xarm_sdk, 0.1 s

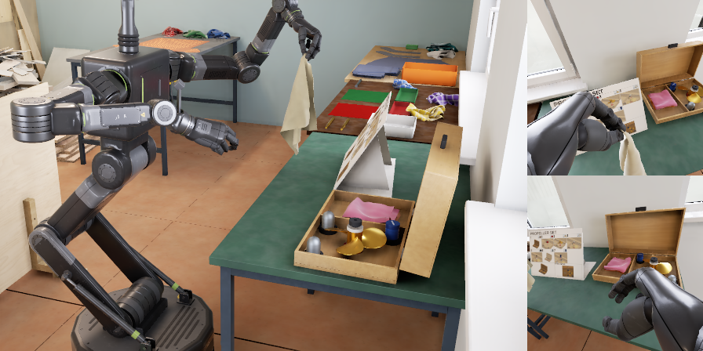R 392 -196 1041, 7 71 -70, 100 -1 8, 30, tips 15 25 124, 23 70 126, 6 69 125, -10 40 66, -22 39 60. L 512 304 1216, 2 -50 -86, -100 -5 0, 0, tips 14 -42 125, 24 -50 126, 8 -50 126, -10 -43 56, -22 -42 51. Base. Camera 936 -1677 1556, -26 90 -36, 96 28 2
right.set_servo_cartesian([392.1, -196.2, 1041.4, 173.1, -45.0, 94.4])
right.set_gripper_position(262)
right.move_thumb(15.2, 24.9, 124.4)
right.move_index(23.5, 69.6, 125.6)
right.move_middle(6.4, 69.2, 125.1)
right.move_ring(-10.0, 40.2, 66.1)
right.move_little(-21.6, 38.9, 59.8)
left.set_servo_cartesian([511.6, 304.4, 1215.5, 179.8, -30.1, -87.3])
left.set_gripper_position(0)
left.move_thumb(14.4, -42.3, 125.0)
left.move_index(24.2, -50.3, 125.6)
left.move_middle(8.1, -50.3, 126.1)
left.move_ring(-10.0, -42.9, 55.8)
left.move_little(-21.9, -41.5, 50.6)
base.move(0.0, 0.0, 0.0)

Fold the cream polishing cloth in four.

right.set_servo_cartesian([391.8, -196.3, 1041.5, 173.1, -45.0, 94.4])
right.move_thumb(15.3, 24.6, 124.5)
right.move_middle(6.4, 69.0, 125.4)
right.move_ring(-10.0, 40.2, 66.2)
right.move_little(-21.4, 38.9, 59.9)
left.set_servo_cartesian([511.2, 304.3, 1215.8, 179.9, -30.2, -87.3])
left.move_thumb(17.0, -62.5, 117.1)
left.move_index(20.6, -39.2, 120.7)
left.move_middle(5.0, -40.5, 120.1)
left.move_ring(-10.0, -42.5, 55.9)
left.move_little(-21.2, -40.8, 51.2)
base.move(-4.0, -57.3, 0.2)
